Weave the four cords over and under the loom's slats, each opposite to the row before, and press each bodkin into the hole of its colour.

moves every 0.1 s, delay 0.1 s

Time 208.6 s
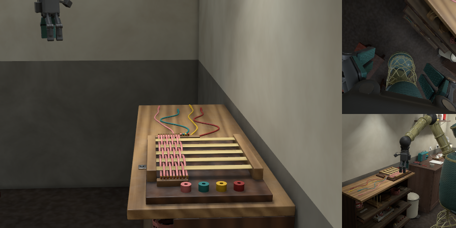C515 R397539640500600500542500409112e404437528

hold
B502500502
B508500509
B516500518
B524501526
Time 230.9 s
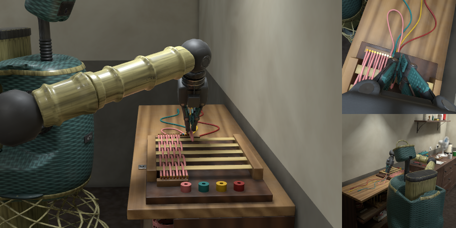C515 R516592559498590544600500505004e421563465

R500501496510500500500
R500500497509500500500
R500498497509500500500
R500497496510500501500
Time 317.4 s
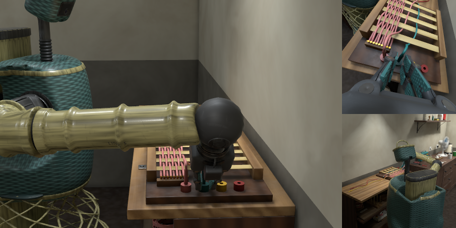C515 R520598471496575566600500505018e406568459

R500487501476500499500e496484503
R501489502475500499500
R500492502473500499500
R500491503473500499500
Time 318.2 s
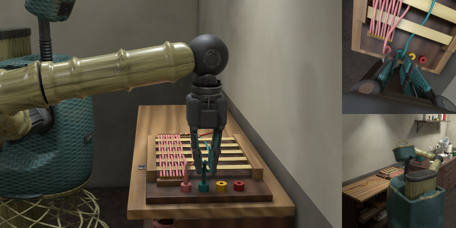C515 R520590473500600501600500505018e402553463

R500500500500500500500
hold
R500499501500500500482
hold
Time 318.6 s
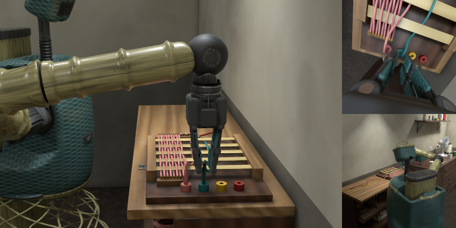C515 R520590472500600500600500505018e402552463

hold
hold
R500502501
R500506500
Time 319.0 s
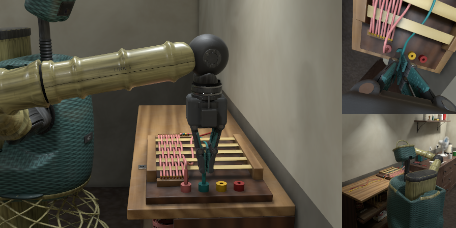C515 R520590472500600500600500505004e402552463

R500509500
R500512499
R500515498
R500514498
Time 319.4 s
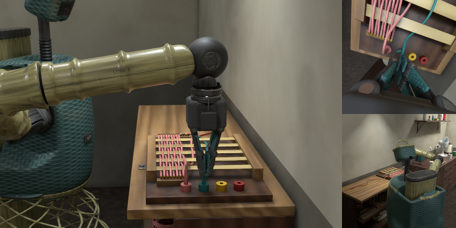C515 R520592472500600500600500505004e402553463

R501515498
R501515498
hold
hold
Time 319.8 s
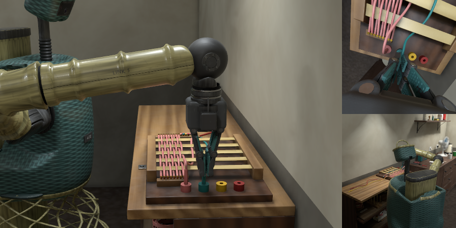C515 R520592472501600501600499505004e402553462

R500506499e500504499
R500497500e501501500
R500496501
hold
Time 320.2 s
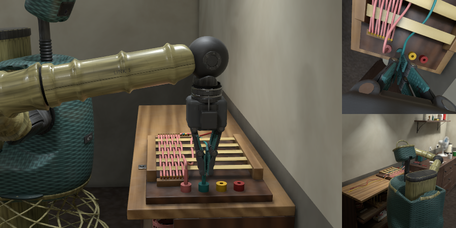C515 R520591472500600501600500505004e402553463

R500498501
hold
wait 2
R500498500
R500497500
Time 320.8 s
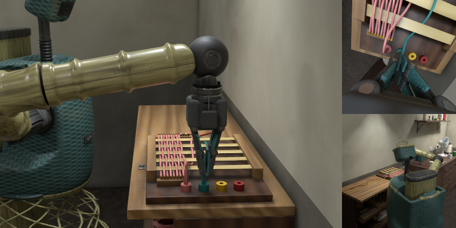C515 R520591472500600500600500505004e402553463

hold
hold
R500498501500500500518
hold
hold
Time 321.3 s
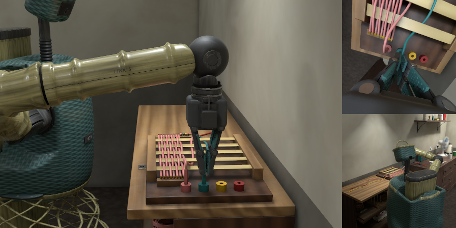C515 R520591472500600500600500505005e402553463

R500499501
R500497499
R500491496
R500482494501500500500
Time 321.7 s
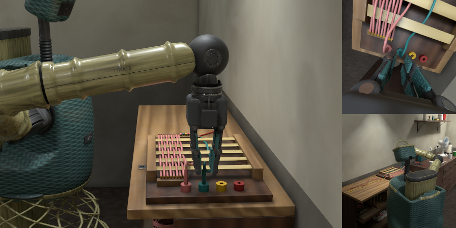C515 R520590472500600500600500505022e402553463

R500474494503500500500
R501473503504503500500
R503478521504509500500
R504484537503515500500e505492504
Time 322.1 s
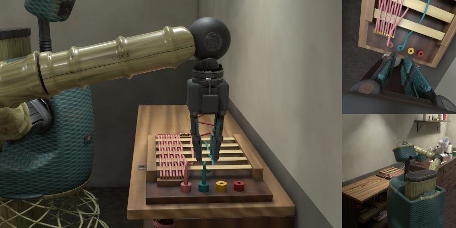C515 R521580470500600504600500503022e403549464

R504490546502518500500e505492504
R505495550501520500500e505489506
R505497552501521500500e506488507
R504497554501521500500e507487508
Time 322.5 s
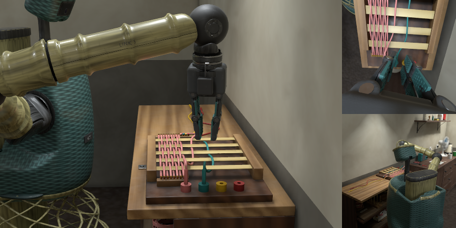C515 R522575489502600507597500477022e405545467

R504497555501522500500e509484510
R505498556501523500500e511483511
R505498557501523500500e512481513
R505499558501524500500e513479515
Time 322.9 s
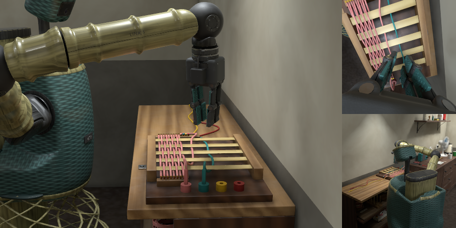C515 R524574513504600506584500446022e409538471

R504499558501525500500e515477518
R504499559501525500500e516475521
R504500561501525500500e518473524
R504500562500525500500e519471528
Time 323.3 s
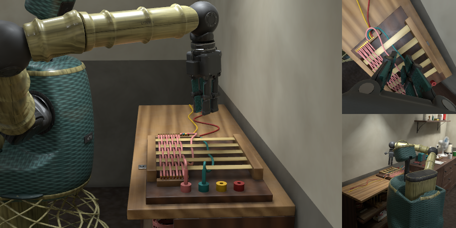C515 R526574538507600505558500419022e416527479

R503500562500526500500e520470532
R502501562501527500500e520469535
R502501562501527500500e520468539
R501501564500527500500e520468544
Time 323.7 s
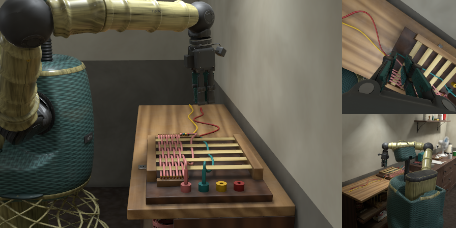C515 R527574565508600502522500402022e425513494

R501502565500527500500e519469549
R500502565501528500500e518469552
R500503564501528499500e516471555
R499504564501528499500e515473558
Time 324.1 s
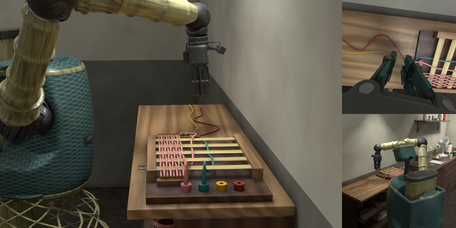C515 R526575594508600498480499402022e433499516

R498505564501527500500e514476561
R498506564501527500500e513478564
R498507563500527500500e511482565
R497508562500527500500e509486565
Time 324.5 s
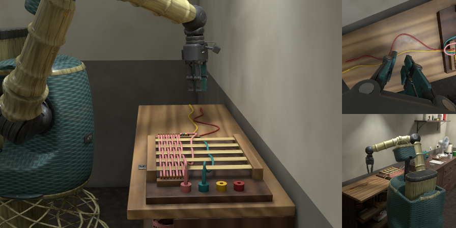C515 R525578622507600495441500419022e439488543

R497510561501527500500e507490564
R496512559501526500500e506493563
R497513558501525500500e505497562
R497516555501523500500e504500559
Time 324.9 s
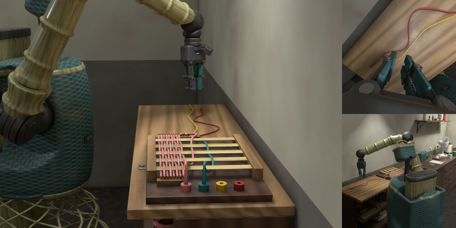C515 R524582648504600492413499450022e442483573

R496519551501522500500e510507546
R497518544501520499500e515511532
R498517534500516499500e514510524
R498513525501511500500e513509514
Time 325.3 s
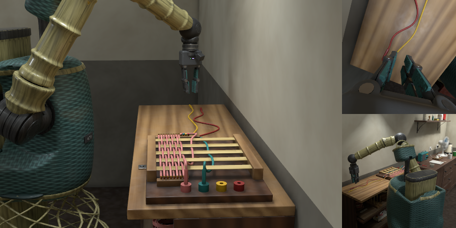C515 R522590671501600491402500482022e446485594

R499509516501507500500e512508505
R500504508501504500500e508505501
Re503502499
R499501501500500500500
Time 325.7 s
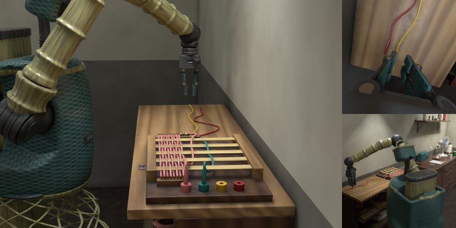C515 R521594679500600491400500495022e451489598

hold
R500500500
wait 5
R500501499
hold
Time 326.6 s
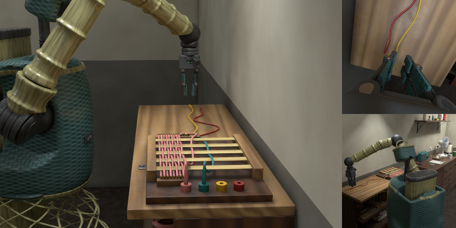C515 R521594679500600491400500495022e451489599

hold
hold
R502507497498498500497
R504514493495497500500e507505505
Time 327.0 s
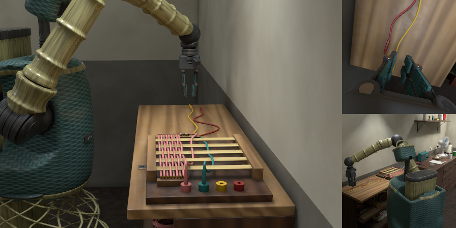C515 R521595678501600491400500494022e451489598

R506521490493496499500e517512500
R507525489492495499500e525517493
R505522491495496499500e524517491
R503516496497498499500e514511495
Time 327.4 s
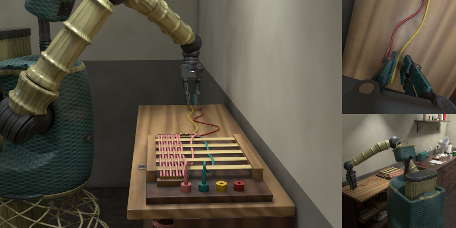C515 R524605674502598481401500488019e458494598

R501507499e506505500
R500502501e501501501
Re500500501
hold
hold
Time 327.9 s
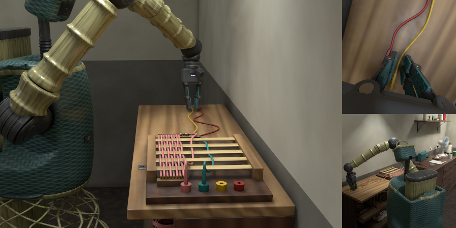C515 R524607674503598479401500487019e462497597

R499500501
R499499502
hold
R500500500
hold
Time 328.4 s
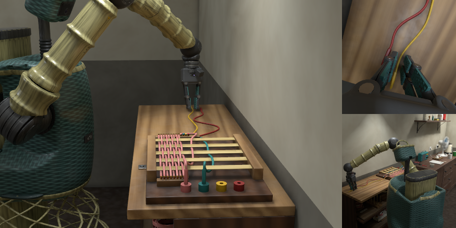C515 R524607674503598479401500487019e462497597

hold
R500500500500500500481
hold
hold
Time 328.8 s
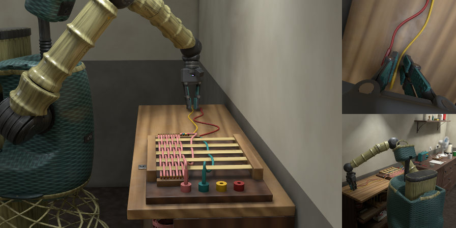C515 R524607674503598479401500487009e462497597

hold
R499499500
R500492500
R500485500
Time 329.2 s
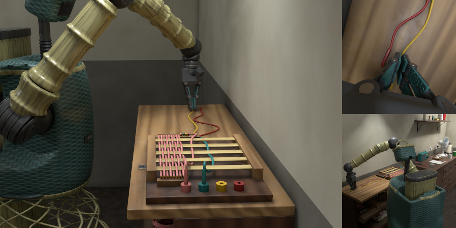C515 R524607674503598479401500487004e462496597

R500488500
R500496500
hold
hold
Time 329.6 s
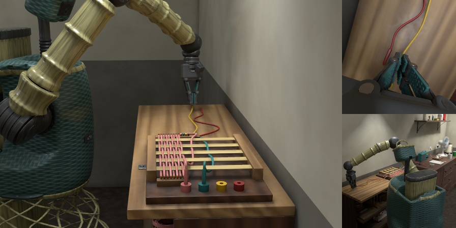C515 R524603674503598479401500487004e460495597

hold
R496490496500491500500
R492479490499481500500e493492477
R489473481499473500500e491491463
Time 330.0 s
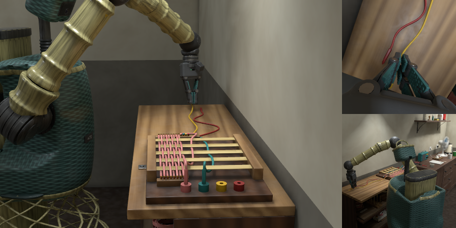C515 R523600673505598479403500477004e459494595

R488474473499467500500e489492453
R490479467498464499500e490495445
R491483462498464499500e491499441
R493488460498464499500e492504437
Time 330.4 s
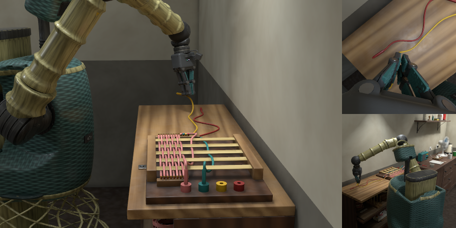C515 R519590660517597483427501432004e455491575

R493492458499464499500e492510433
R493495456499464498500e491516430
R493496455499463498500e490522427
R493498454499463499500e489528427
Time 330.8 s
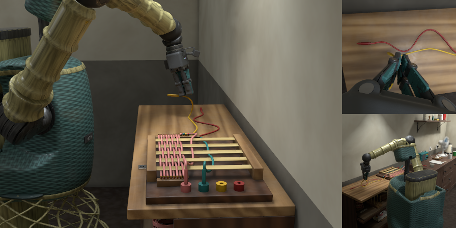C515 R516586641526596494474501403004e451495545

R494499454500464499500e488534427
R496499455500464498500e487540430
R498499455500464498500e486545434
R500500455500464499500e486548440
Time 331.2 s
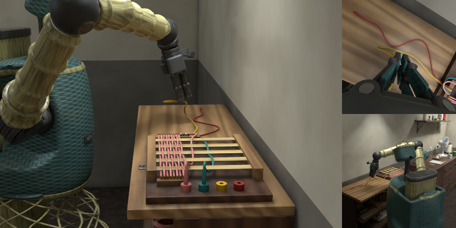C515 R513586621528595509530501405004e446510512

R503500456500463499500e486549447
R508500457500463499500e488548455
R512501458501463499500e492547463
R518502460501464499500e497543472
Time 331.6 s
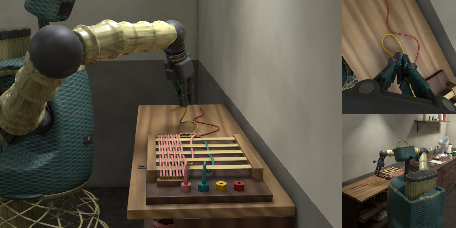C515 R516586601520595524576500435004e440532488

R522503460501465499500e502538481
R524505458501467499500e504536485
R524507455502470499500
R521509454503476499500
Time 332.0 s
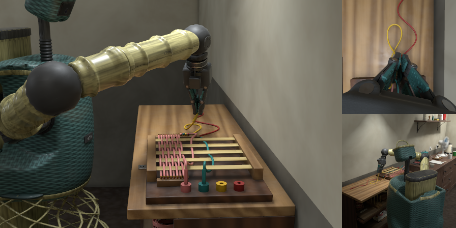C515 R526587582505594534598501482004e440550478

R516511456504483499500
R510510463504490499500e492522488
R507509471503496499500
R504507480502499500500
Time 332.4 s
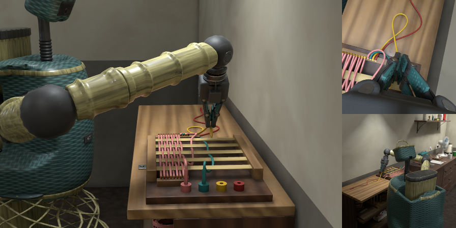C515 R532592564498591541600500505004e438561472

R502505488501500500500
R501502494
hold
hold
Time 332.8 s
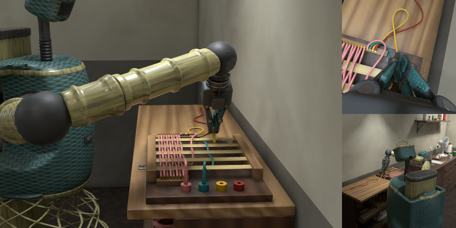C515 R533594559498591542600500505004e435564470

hold
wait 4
R500499502
hold
hold
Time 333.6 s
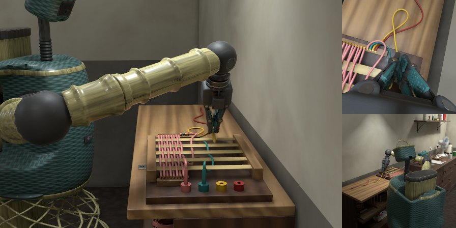C515 R533594559498591542600500505004e435564470

R500500500
hold
R501500500502500500500
R501499499506499500500
R500499497509499500500
